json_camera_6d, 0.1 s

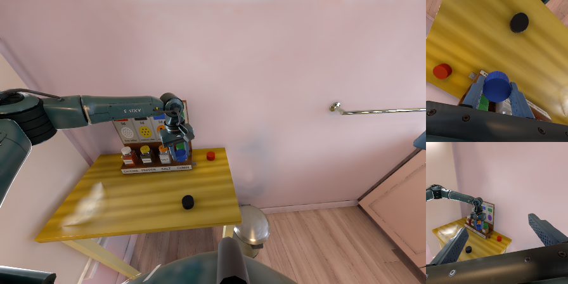R 281 -37 172, -67 -40 62, 70 -62 35, 110. L -128 50 564, 0 79 62, -88 29 -37, 43. Base. Camera 1445, 0 -79 -62
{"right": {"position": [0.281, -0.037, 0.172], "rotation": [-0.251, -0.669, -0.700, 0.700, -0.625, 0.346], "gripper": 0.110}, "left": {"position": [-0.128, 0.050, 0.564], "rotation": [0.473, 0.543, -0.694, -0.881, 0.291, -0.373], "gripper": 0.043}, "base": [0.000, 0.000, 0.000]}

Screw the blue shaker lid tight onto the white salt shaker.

{"right": {"position": [0.281, -0.038, 0.172], "rotation": [-0.251, -0.669, -0.700, 0.700, -0.625, 0.346], "gripper": 0.110}, "left": {"position": [-0.169, 0.022, 0.584], "rotation": [0.598, 0.494, -0.632, -0.802, 0.368, -0.471], "gripper": 0.033}, "base": [0.000, 0.000, 0.000]}
